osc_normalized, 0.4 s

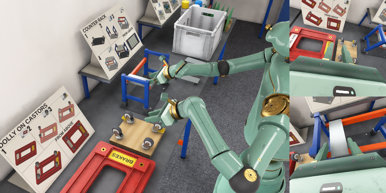R 700 8 201, 83 -1 -56, -1 -100 0, 62. L 536 376 306, 82 0 -58, 0 -100 -1, 26. Base. Camera 242 1099 1074, 31 -70 -64, -91 -41 1

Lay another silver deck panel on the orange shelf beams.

[-0.218, -0.277, 0.181, -0.004, 0.011, -0.029, -0.25, 0.000, 0.000, 0.000, 0.000, 0.000, 0.000, 0.52, 0.000, 0.000, 0.000]
